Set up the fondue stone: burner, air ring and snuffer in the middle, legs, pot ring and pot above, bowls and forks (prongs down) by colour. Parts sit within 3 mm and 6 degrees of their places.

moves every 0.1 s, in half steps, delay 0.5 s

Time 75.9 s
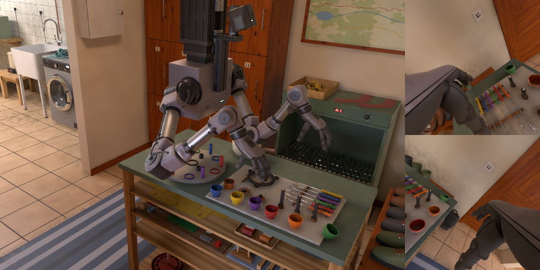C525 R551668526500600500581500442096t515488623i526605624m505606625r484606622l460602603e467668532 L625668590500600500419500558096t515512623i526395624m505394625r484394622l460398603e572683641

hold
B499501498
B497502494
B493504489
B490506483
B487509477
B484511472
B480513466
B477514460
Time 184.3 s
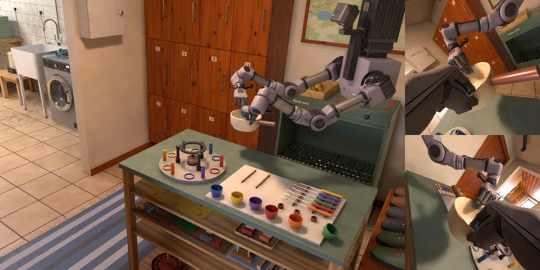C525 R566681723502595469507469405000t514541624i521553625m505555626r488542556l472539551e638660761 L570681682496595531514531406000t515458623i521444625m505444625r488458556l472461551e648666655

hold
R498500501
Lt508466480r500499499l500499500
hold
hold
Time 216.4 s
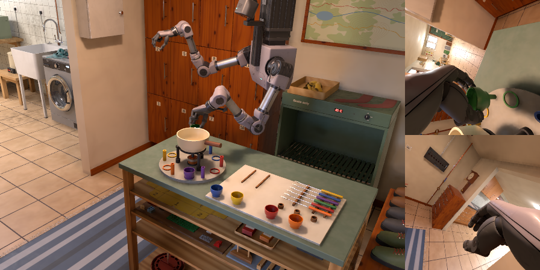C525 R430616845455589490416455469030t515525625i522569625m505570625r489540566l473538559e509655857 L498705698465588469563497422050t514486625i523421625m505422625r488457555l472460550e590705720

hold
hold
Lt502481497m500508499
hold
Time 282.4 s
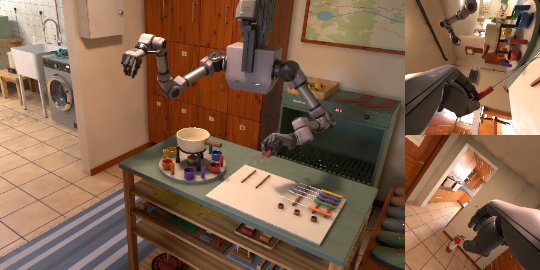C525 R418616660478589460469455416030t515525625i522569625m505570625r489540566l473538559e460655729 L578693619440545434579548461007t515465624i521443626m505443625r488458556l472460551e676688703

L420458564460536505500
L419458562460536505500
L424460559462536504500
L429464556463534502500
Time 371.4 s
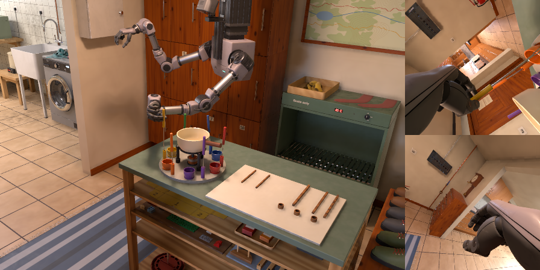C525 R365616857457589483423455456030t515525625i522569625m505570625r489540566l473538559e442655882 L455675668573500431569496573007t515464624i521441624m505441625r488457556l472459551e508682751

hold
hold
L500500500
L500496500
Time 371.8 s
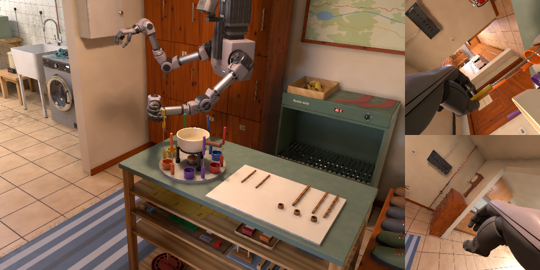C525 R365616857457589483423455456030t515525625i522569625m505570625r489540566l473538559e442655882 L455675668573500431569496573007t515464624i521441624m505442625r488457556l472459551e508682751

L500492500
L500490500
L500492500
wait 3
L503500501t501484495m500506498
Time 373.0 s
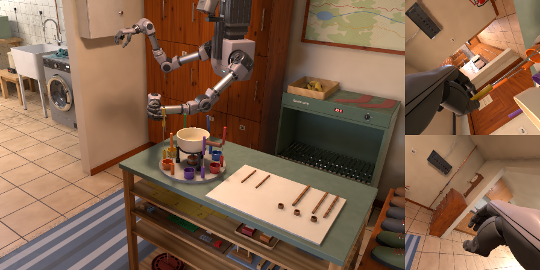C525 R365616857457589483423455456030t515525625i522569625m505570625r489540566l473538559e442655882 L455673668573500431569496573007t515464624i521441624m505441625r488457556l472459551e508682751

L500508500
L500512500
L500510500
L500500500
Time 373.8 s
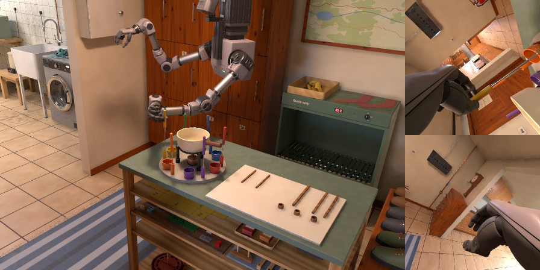C525 R365616857457589483423454456030t515525625i522569625m505570625r489540566l473538559e442655882 L457675667573500431569497573007t514464624i521441624m505441625r488457556l472459551e510683751

hold
L500496500
L500492500
L500490500t503484494i499508497
L500492500
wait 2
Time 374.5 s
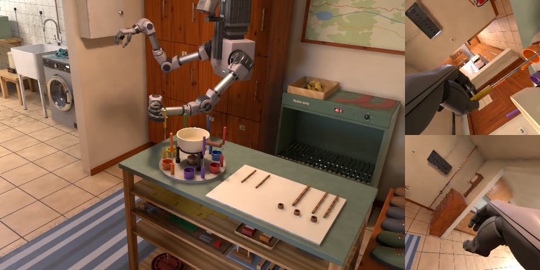C525 R365616857457589483423455456030t515525625i522569625m505570625r489540566l473538559e442655882 L457675667573500431569496573007t514464624i521441624m505441625r488457556l472459551e509683751

hold
hold
Lm500507496
hold
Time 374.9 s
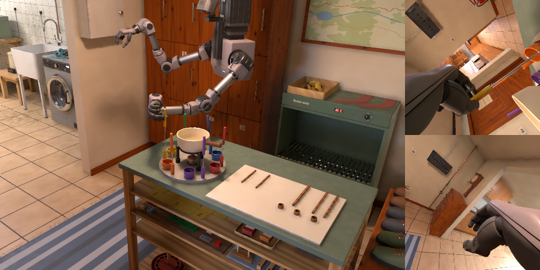C525 R365616857457589483423455456030t515525625i522569625m505570625r489540566l473538559e442655882 L457673667573500431569496573007t514464624i522441624m505441625r488457556l472459551e509683751

hold
L499502498
L498504494
L497504492
L499504496
L499508498
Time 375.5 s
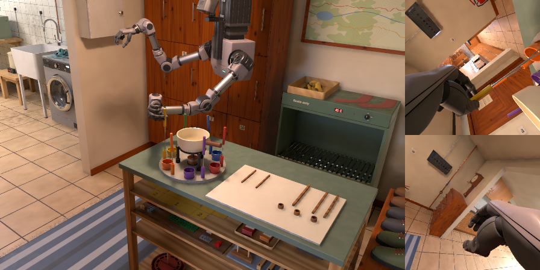C525 R365616857457589483423455456030t515525625i522569625m505570625r489540566l473538559e442655882 L457673667573500431569496573007t514464624i522441624m505441624r488457556l472459551e509683751

L500510500
L500510500
L500512500
L501500502
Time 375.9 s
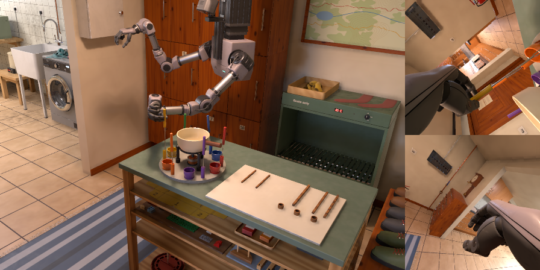C525 R365616857457589483423455456030t515525625i522569625m505570625r489540566l473538559e442655882 L456674666573500431569496573007t514464624i522441624m505441624r488457556l472459551e509682750

Lt505484495m500507498
hold
hold
L500500500
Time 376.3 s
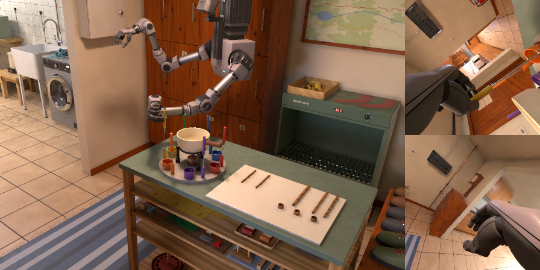C525 R365616857457589483423455456030t515525625i522569625m505570625r489540566l473538559e442655882 L456675666573500431569497573007t514464624i521441624m505441624r488457556l472459551e509682750

hold
L500498500
L500494500
L500490500
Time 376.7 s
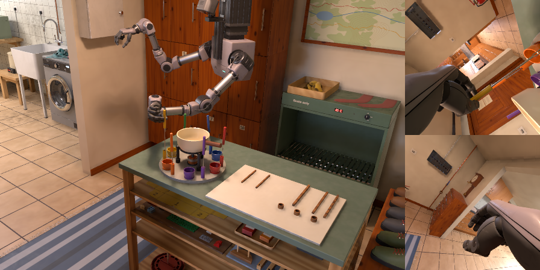C525 R365616857457589483423455456030t515525625i522569625m505570625r489540566l473538559e442655882 L456675666573500431569496573007t515464624i521441624m505442625r488457556l472459551e509682750

L500492500
L500494500
Lt502483494
hold
hold
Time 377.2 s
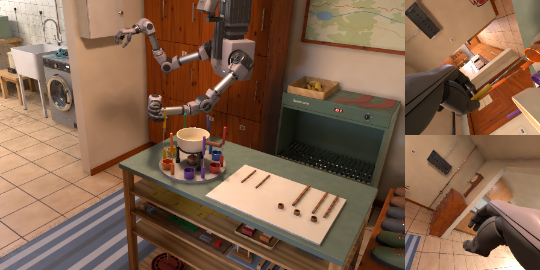C525 R365616857457589483423455456030t515525625i522569625m505570625r489540566l473538559e442655882 L456674666573500431569496573007t515464625i522441624m505442625r488457556l472459551e509682750

L497500509500500493500
L493498519501500487500
L495498518502500489500
L497498509
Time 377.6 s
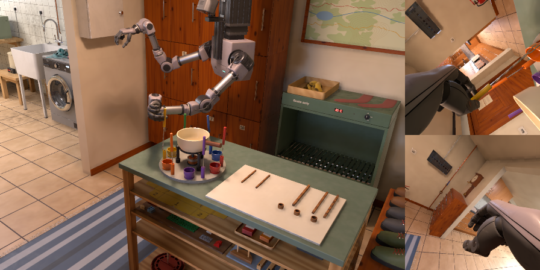C525 R365616857457589483423455456030t515525625i522569625m505570625r489540566l473538559e442655882 L456673666573500431569496573007t515464625i522441624m505442625r488457556l472459551e509682750

hold
hold
hold
L500502500
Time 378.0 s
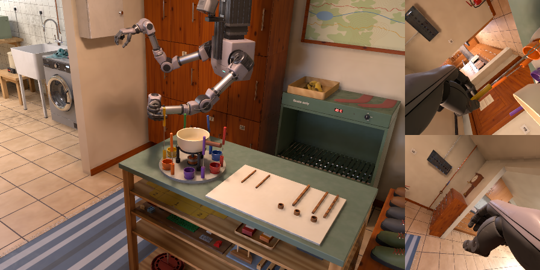C525 R365616857457589483423455456030t515525625i522569625m505570625r489540566l473538559e442655882 L455673669572496431568491572007t515464625i522441624m505442625r488457556l472459551e508682751

L500508500
L498512501
L498512501
L500510500
L500510500
L500510500
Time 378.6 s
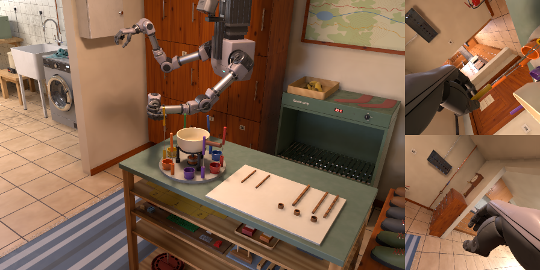C525 R365616857457589483423455456030t515525625i522569625m505570625r489540566l473538559e442655882 L455673670572496431568491572007t515464625i522441624m505442625r488457556l472459551e508682752

L500500500
hold
L501500502
hold
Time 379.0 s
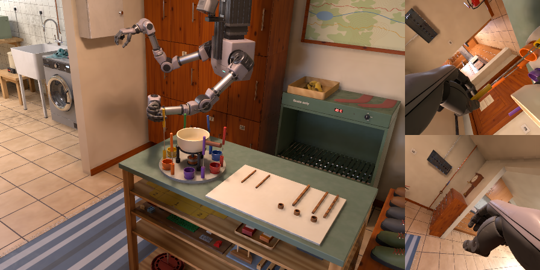C525 R365616857457589483423455456030t515525625i522569625m505570625r489540566l473538559e442655882 L455675670572496431568491572007t515464624i522441624m505442625r488457556l472459551e508682752

hold
hold
L500496500
L500490500
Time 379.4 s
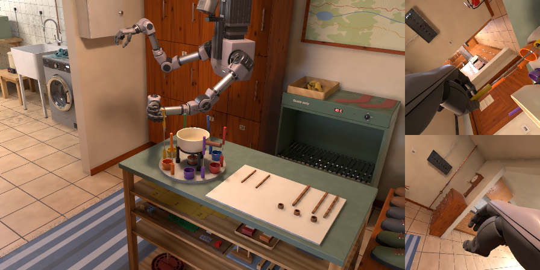C525 R365616857457589483423455456030t515525625i522569625m505570625r489540566l473538559e442655882 L455675670572496431568491572007t515464624i522441624m505442625r488457556l472459551e508682752

L500490500
L499492498
hold
hold
hold
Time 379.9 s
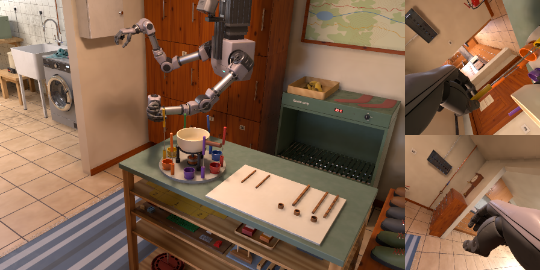C525 R365616857457589483423455456030t515525625i522569625m505570625r489540566l473538559e442655882 L455674670572496431568491572007t515464624i522441624m505442625r488457556l472459551e508682752

hold
L501502497
L502504492
L501504490
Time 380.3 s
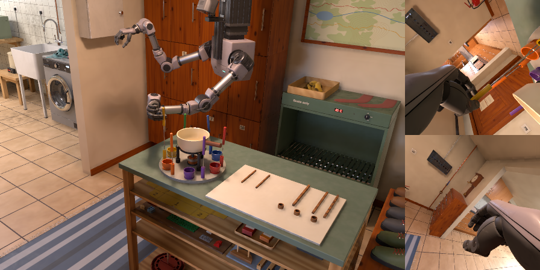C525 R365616857457589483423455456030t515525625i522569625m505570625r489540566l473538559e442655882 L455673669572496431568491572007t515464624i522441624m505442625r488457556l472459551e508682752

L499504491
L499506496
L500508500
L500510500
L500510500
L500500500
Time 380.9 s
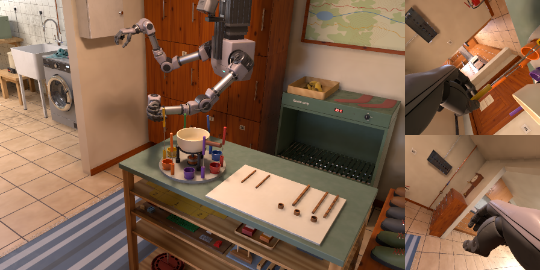C525 R365616857457589483423455456030t515525625i522569625m505570625r489540566l473538559e442655882 L455674668572496431568491572007t515464624i522441624m505442625r488457556l472459551e508681750

L501498502
hold
hold
hold
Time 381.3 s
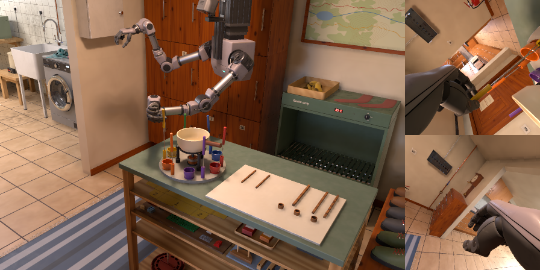C525 R365616857457589483423455456030t515525625i522569625m505570625r489540566l473538559e442655882 L455675667572496431568491572007t514464624i522441624m505442625r488457556l472459551e508681750

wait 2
L499502503
L501504504
L501508504
L501512502
L500500500
hold
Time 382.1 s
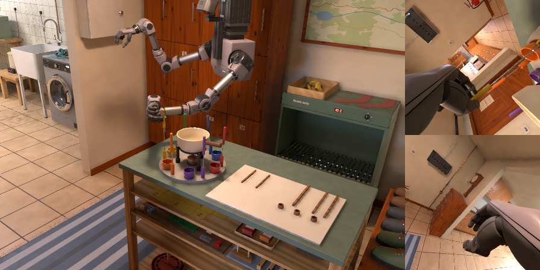C525 R365616857457589483423455456030t515525625i522569625m505570625r489540566l473538559e442655882 L455675668572496431568491572007t515464624i522441624m505442625r488457556l472459551e508681750

hold
hold
hold
hold
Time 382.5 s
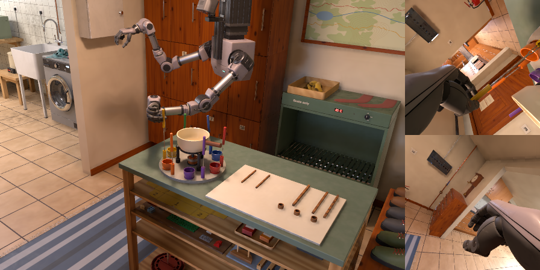C525 R365616857457589483423454456030t515525625i522569625m505570625r489540566l473538559e442655882 L455675668572496431568492573007t514464624i522441624m505442625r488457556l472459551e508682751

Li499508498m500506497
L500502500
L502504499503500501500
L502506499
L502510499
L500500500
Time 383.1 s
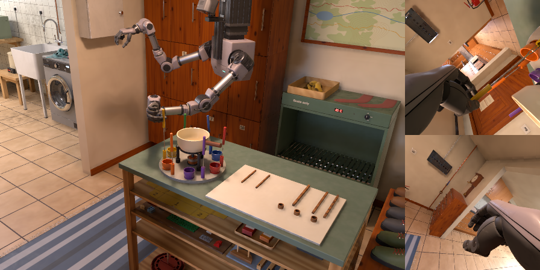C525 R365616857457589483423455456030t515525625i522569625m505570625r489540566l473538559e442655882 L455675668572496431568491572007t515464624i522441625m505442625r488457556l472459551e508681751

hold
hold
hold
hold
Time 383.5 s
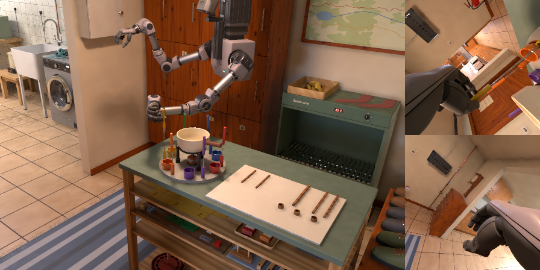C525 R365616857457589483423454456030t515525625i522569625m505570625r489540566l473538559e442655882 L455675668572497431568491572007t514464624i522441625m505442625r488457556l472459551e508681751

hold
hold
L500498500
L500492500
L500490500
L500492500
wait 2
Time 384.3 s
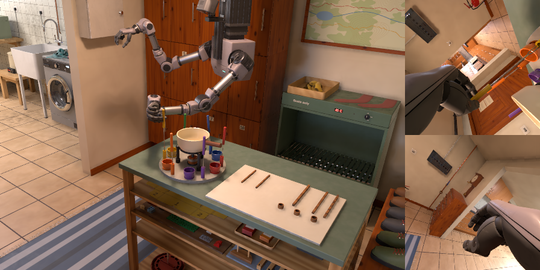C525 R365616857457589483423455456030t515525625i522569625m505570625r489540566l473538559e442655882 L455675668572497431568490572007t514464624i522441625m505442625r488457556l472459551e508681751

hold
L499500503
L497502507
L497504509
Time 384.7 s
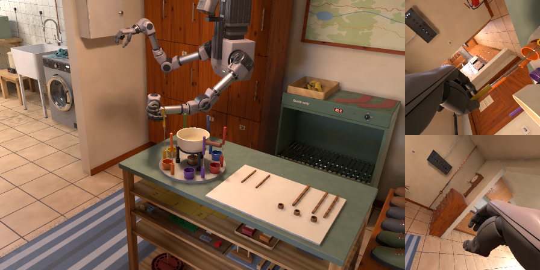C525 R365616857457589483423455456030t515525625i522569625m505570625r489540566l473538559e442655882 L455674668572497431568490572007t515464624i522441625m505442625r488457556l472459551e508681751

L497504509
L497504507
L498504504
L498506501
L500508500
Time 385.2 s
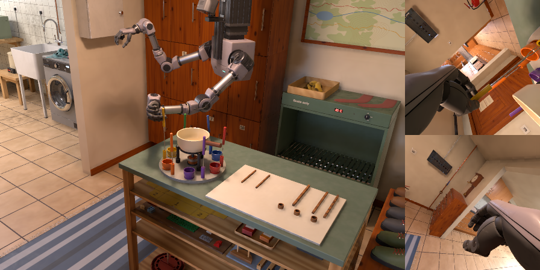C525 R365616857457589483423455456030t515525625i522569625m505570625r489540566l473538559e442655882 L455674669572497431568490572007t515464624i522441625m505442625r488457556l472459551e508681751

L500510500
L500512500
L500510500
hold
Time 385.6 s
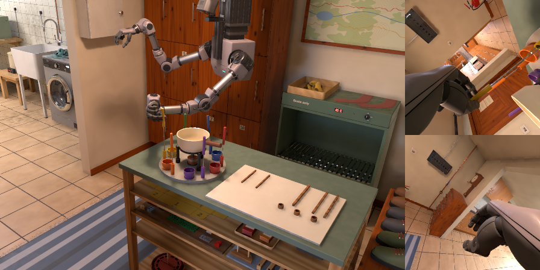C525 R365616857457589483423455456030t515525625i522569625m505570625r489540566l473538559e442655882 L454675670572497431568490572007t515464624i522441625m505442625r488457556l472459551e507681752

hold
hold
L505516497501500502500
L508534495
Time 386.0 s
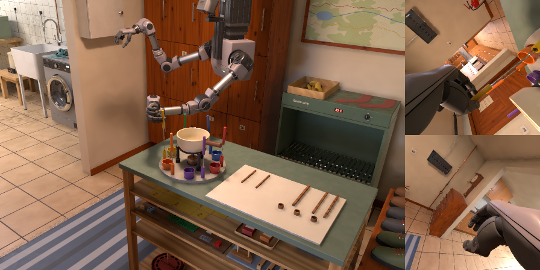C525 R365616857457589483423455456030t515525625i522569625m505570625r489540566l473538559e442655882 L454677670572497431568490572007t515464624i522441625m505442625r488457556l472459551e508682752

L509540499499500503500
L507534503499500506500
L508530505
L509528506
L507524507498500501500
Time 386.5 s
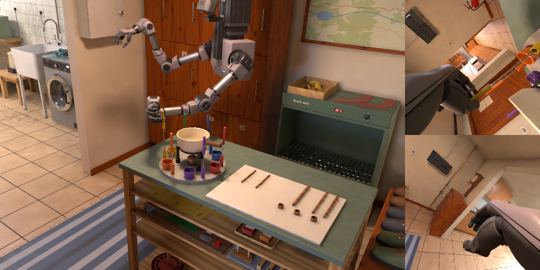C525 R365616857457589483423455456030t515525625i522569625m505570625r489540566l473538559e442655882 L455680670573498431568491572007t515464624i522441625m505442625r488457556l472459551e509683752

L504520507
L503512505498500501500
hold
L501506502
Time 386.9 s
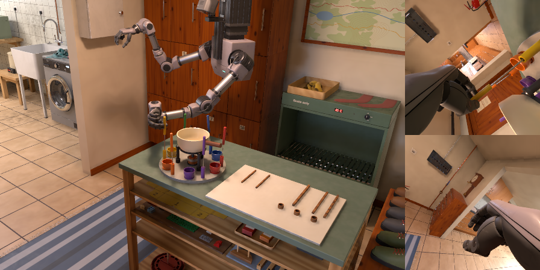C525 R365616857457589483423455456030t515525625i522569625m505570625r489540566l473538559e442655882 L457687670573499431569493572007t515464624i522441625m505442625r488457556l472459551e511685753

hold
L500500500500500500500
hold
hold
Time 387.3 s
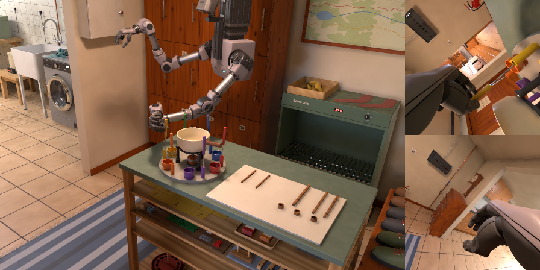C525 R365616857457589483423455456030t515525625i522569625m505570625r489540566l473538559e442655882 L457690671572499431569495572007t515464624i522441625m505442625r488457556l472459551e512686753

hold
L500500500
hold
hold
Li499509497m500505498
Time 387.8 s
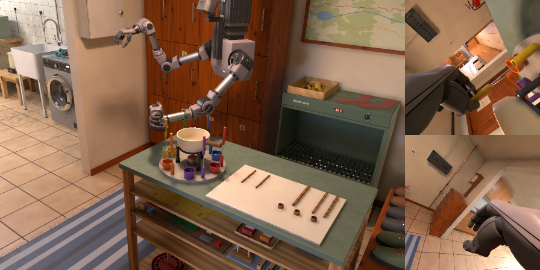C525 R365616857457589483423455456030t515525625i522569625m505570625r489540566l473538559e442655882 L457690671572499431569495572007t515464624i522441625m505442625r488457556l472459551e512686753

Lt502484494
L500502500t501492498i500504499m500502499
L501506502500498500500t500501500i500499500m500501500
L501506502502498499500m500499500
hold
Lt501500500i500499500m500499500
Lt500501500i500499500m500498500
Lt500506500i501495500m500495500r500501501l500500501
Lt500507500i501494500m500493500r500502505l500501504
Lm500495500r500501505l501503506
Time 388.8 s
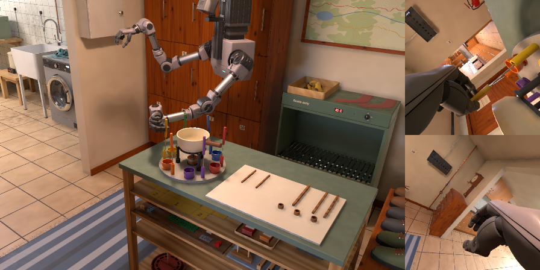C525 R365616857457589483423455456030t515525625i522569625m505570625r489540566l473538559e442655882 L457691671573499432568494573011t514466625i522439625m505441625r488457556l472459551e511686753

Li500499500m500498500r500501505l501502506
Lr500501505
L500500500500498500500r500501505l500500502
hold
hold
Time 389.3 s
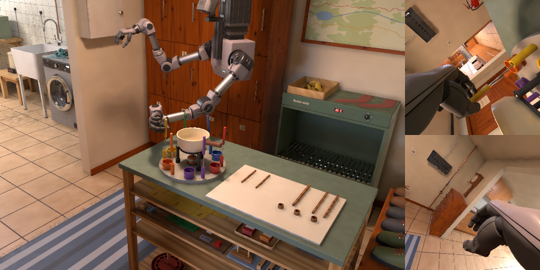C525 R365616857457589483423455456030t515525625i522569625m505570625r489540566l473538559e442655882 L457691671573499432568494573022t515472625i522433626m505435625r488459559l472460554e511686753

Ll500500501
hold
hold
L484496515498502501500
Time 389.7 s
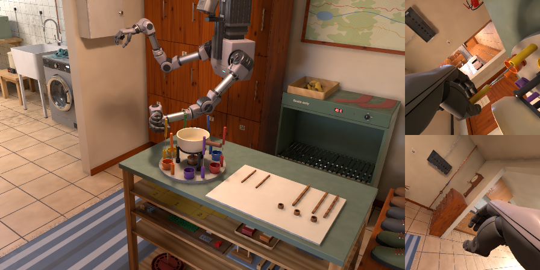C525 R365616857457589483423455456030t515525625i522569625m505570625r489540566l473538559e442655882 L457691671574499432568494574024t515473625i522433625m505434625r489460565l473462559e511685753

L466488529
L468466531500504500500
L483440518500506500500
L512420497500510500500
L537406480502516499500
L559396473502522499500
